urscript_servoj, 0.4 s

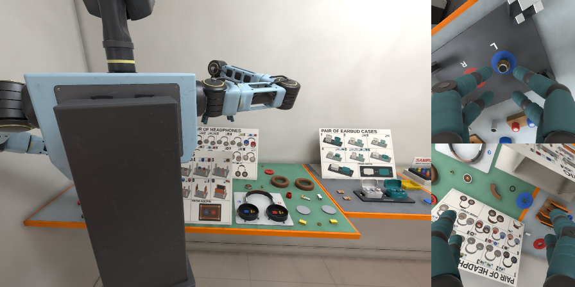R joints 109 94 -90 129 -79 105 127, 333 -360 380, 0 0 -100, 0 100 0, 112, tips 19 -66 131, 19 66 131, -19 66 131, -19 -66 131. L joints 62 44 -102 102 -114 64 100, 384 163 48, -5 -4 -100, 81 59 -6, 24, tips 19 20 131, 19 -21 131, -19 -20 131, -19 20 131. Torso joints 847. Base. Camera -500 -29 590, 88 -34 -35, -36 -93 0
servoj([1.8987, 1.6389, -1.5724, 2.2532, -1.3786, 1.8363, 2.2106]) # right
rq_move(0) # right
set_thumb([0.019, -0.066, 0.131]) # right
set_index([0.019, 0.066, 0.131]) # right
set_middle([-0.019, 0.066, 0.131]) # right
set_ring([-0.019, -0.066, 0.131]) # right
servoj([1.0905, 0.7742, -1.7772, 1.7722, -1.9917, 1.1215, 1.7486]) # left
rq_move(200) # left
set_thumb([0.019, 0.020, 0.131]) # left
set_index([0.019, -0.021, 0.131]) # left
set_middle([-0.019, -0.020, 0.131]) # left
set_ring([-0.019, 0.020, 0.131]) # left
set_torso([0.847])
set_base([0.000, 0.000, 0.0000])

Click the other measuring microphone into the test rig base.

servoj([1.8995, 1.6367, -1.5716, 2.2486, -1.3775, 1.8381, 2.2086]) # right
servoj([1.2071, 0.5860, -1.7210, 1.7223, -1.9064, 1.2716, 1.7359]) # left
rq_move(201) # left
set_index([0.019, -0.020, 0.131]) # left
set_torso([0.846])
set_base([0.000, 0.000, 0.0002])
